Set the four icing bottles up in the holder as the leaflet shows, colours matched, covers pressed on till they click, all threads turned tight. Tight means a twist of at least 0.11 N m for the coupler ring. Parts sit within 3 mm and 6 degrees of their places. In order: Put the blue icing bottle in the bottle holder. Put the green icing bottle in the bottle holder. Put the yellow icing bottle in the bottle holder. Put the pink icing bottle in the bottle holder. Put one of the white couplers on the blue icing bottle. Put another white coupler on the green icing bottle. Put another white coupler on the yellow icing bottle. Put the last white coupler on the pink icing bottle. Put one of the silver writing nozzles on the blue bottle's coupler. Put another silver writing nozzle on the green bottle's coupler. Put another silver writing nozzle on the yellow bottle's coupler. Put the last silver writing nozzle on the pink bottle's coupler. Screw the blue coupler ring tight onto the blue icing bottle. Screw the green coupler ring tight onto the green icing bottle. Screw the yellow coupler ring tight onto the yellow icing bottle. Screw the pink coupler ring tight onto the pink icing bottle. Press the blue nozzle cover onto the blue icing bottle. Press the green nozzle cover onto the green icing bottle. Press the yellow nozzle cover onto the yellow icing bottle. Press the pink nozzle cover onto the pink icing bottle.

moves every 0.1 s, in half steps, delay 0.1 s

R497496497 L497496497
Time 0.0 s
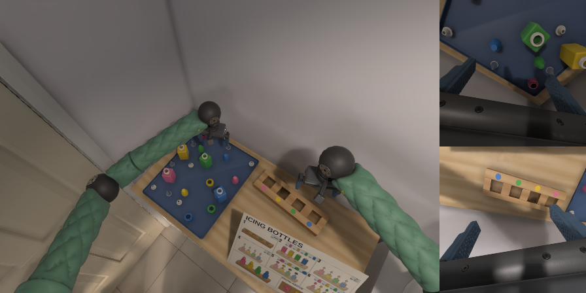C560 R567714324500600500403500525110e626674213 L478750397500600500403500525110e372727334

L501488497502500499500e512484508
L504474499504500499500e505464518
L508450499507500497500e498438529
L514428497509500496500e494418534
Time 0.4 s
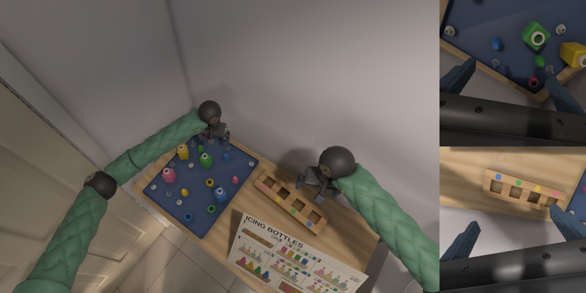C560 R567714324500600500403500525110e626674213 L479747397500600502403500525110e370724336

L496498500500500500500
hold
hold
hold
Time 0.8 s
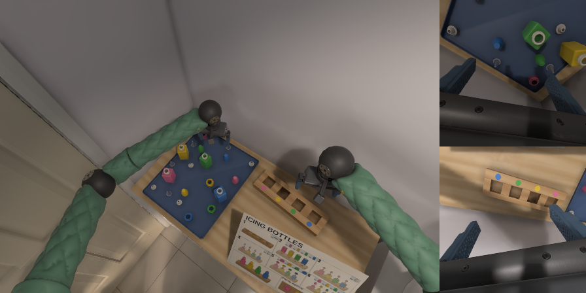C560 R567714325500600500403500525110e626674213 L479747397500600502403500525110e370721337

hold
hold
L501494497
L511484496500502496500e517488506
L527470492501504491500e517476511
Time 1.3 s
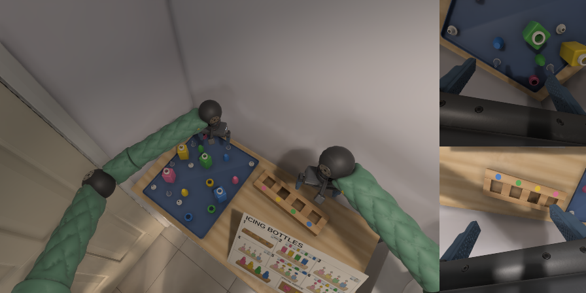C560 R567714324500600500403500525110e626674213 L479746397500600502403500525110e370721337

L544454485503506486500e519462516
L497502499500500500500
hold
hold
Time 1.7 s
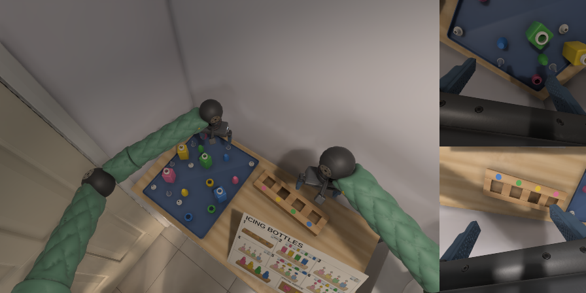C560 R567715324500600500403500525110e626674213 L481745396502600503403501526110e370720337

hold
L497496499
B499499500
B495492500
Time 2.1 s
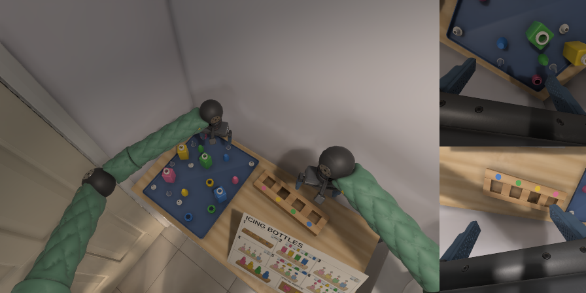C560 R567714324500600500403500525110e626674213 L481745396502600502403501526110e370720337

B488481500
B483472500
B481469499
B484474499
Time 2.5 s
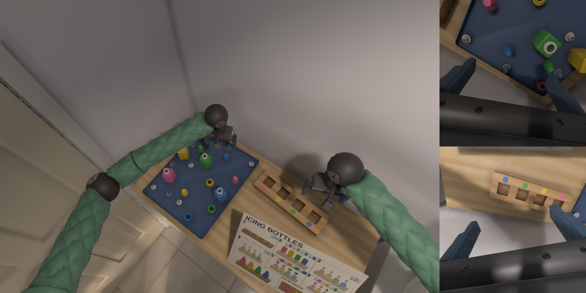C560 R573714317500600500403500525110e632674206 L487745389502600502403501526110e376720332

B490484499
hold
hold
hold
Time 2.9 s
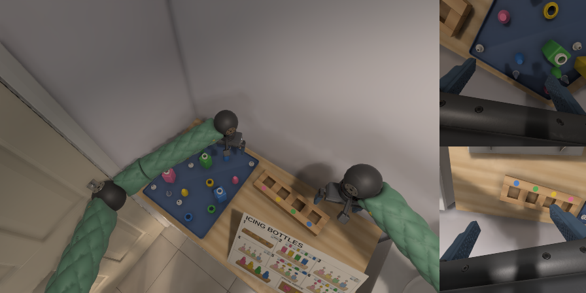C560 R579714312500600500403500525110e637674202 L493745384502600503404501526110e382720326

hold
hold
hold
hold
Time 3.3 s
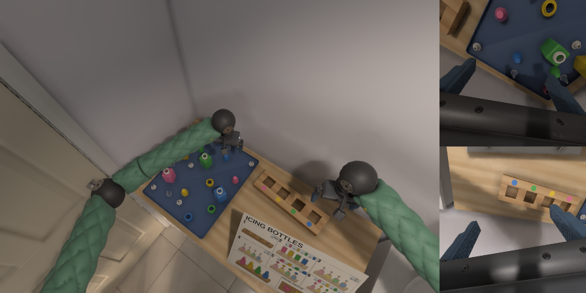C560 R579714312500600500403500525110e637674200 L493745384502600503404501526110e382720326

hold
hold
R494496500 L507490497500502496500e514482508
R499496496 L525474486502502493500e515464516
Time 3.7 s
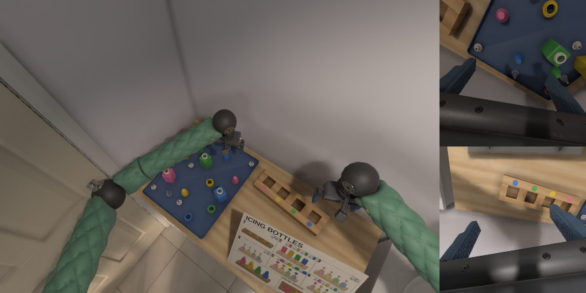C560 R579715312500600500403500525110e637674201 L493745384502600502404501526110e382720326

L545454478502504489500
L558442473501504485500
L568432471499506481500
L569422473500506478500
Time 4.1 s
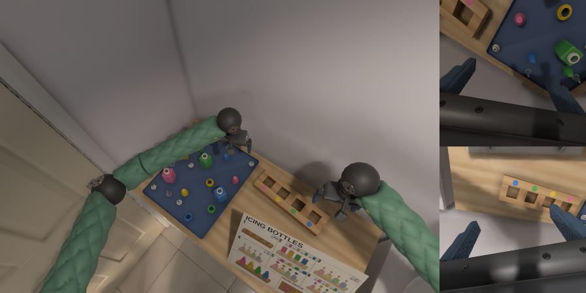C560 R579714312500600500403500525110e637674200 L505734379513599503405511530110e386714328

L566416472500506478500e551488504
L563412469500506478500e553488503
L560412468500506478500e553486503
L556408467501506480500e551480504
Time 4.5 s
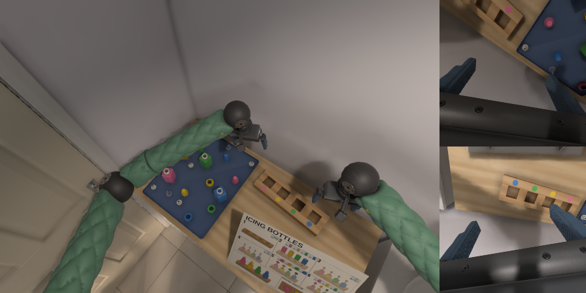C560 R579715312500600500403500525110e637674201 L518719374526597502409524533110e392712329

L553406466499506481500e551476504
L550404468499506481500e549474505
L548404464500506483500e546474503
L544400464500506483500e553472503
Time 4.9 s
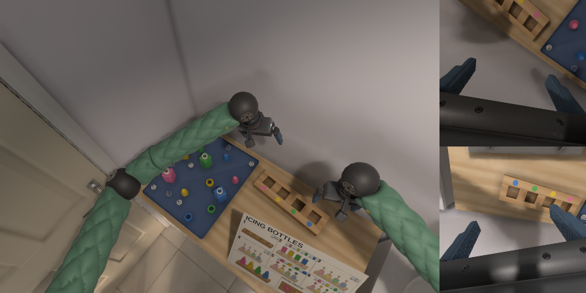C560 R579714312500600500403500525110e637674200 L529700368539592500414536537110e400707330

L542400464500506483500
L539400461500506483500
L534398461501506485500
L533396459501506485500e549466500
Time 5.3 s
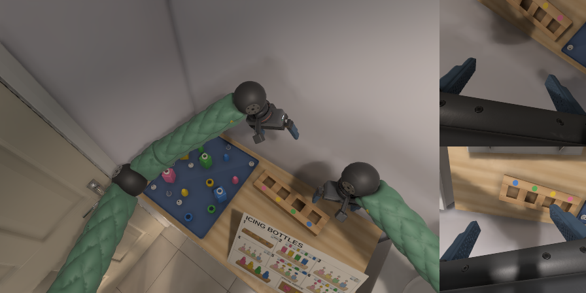C560 R579715312500600500403500525110e637674201 L538680361549587499420545541110e408701331

L529400459499506486500e551470498
L529398454499506486500
L524400456499506486500
L522398453499508486500
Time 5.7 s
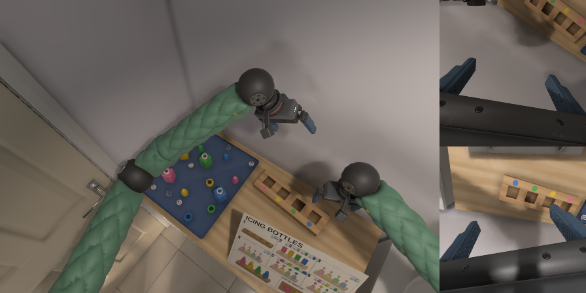C560 R579714312500600500403500525110e637674201 L545660352557582496427553544110e415693332

L520398452499508487500e543460496
L518398448500508489500e549458494
L516402447500508489500e546460493
L514400443499508487500e543454494
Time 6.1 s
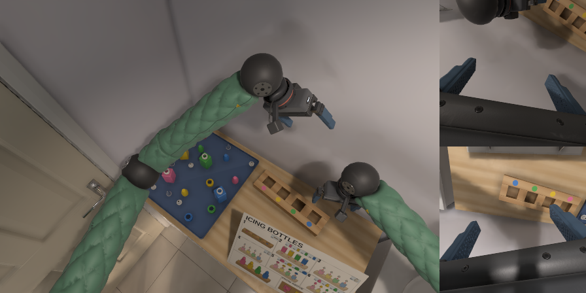C560 R579714312500600500403500525110e637674201 L550640342563577492434559547110e423684331

L512402442500508489500e542454492
L509402441500508489500e539456491
L508402437498508490500e543450490
L506406438499508492500e541452489
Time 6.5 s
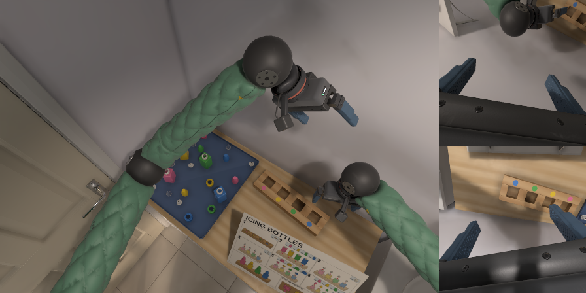C560 R579714312500600500403500525110e637674201 L553620331569572488442564551110e430674330

Re497506510 L503406437501510491500e541454489
Re497500510 L502410435501510491500e537452486
L499418438500508494500e534452487
Re497508510 L496436446500506496500e527468487
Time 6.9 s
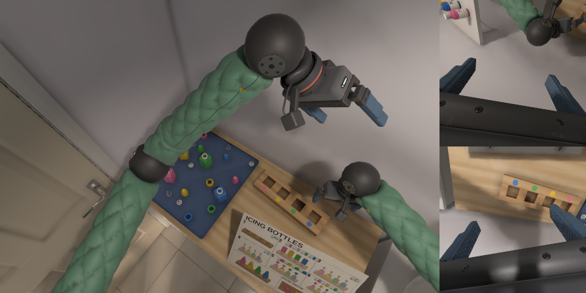C560 R579715312500600500403500525110e637674201 L555600316571568483449567554110e438661328

L496450461500506496500
L497472475
L498482488
hold
